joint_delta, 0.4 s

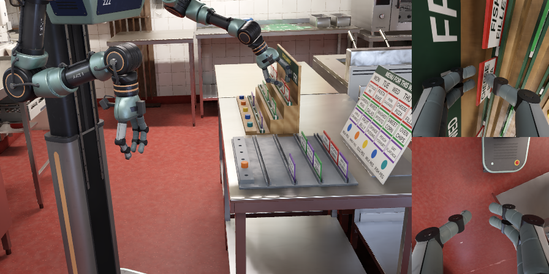R joints -24 2 133 2 -109 -89, 277 -240 169, 0 0 -100, -2 100 0, 26, tips 0 -22 146, 12 21 147, -12 21 147. L joints -22 61 97 32 -45 48, 456 574 173, 50 27 -82, -73 -37 -57, 14, tips 0 16 145, 12 -15 147, -12 -15 147. Torso joints 945. Base. Camera 896 -1141 594, -39 85 -35, 91 40 -4

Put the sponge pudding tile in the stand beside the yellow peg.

R500500500500500500499t500499501i500500500m500500500 L452597533570512543501t500500500i500500500m500501500 B500500500
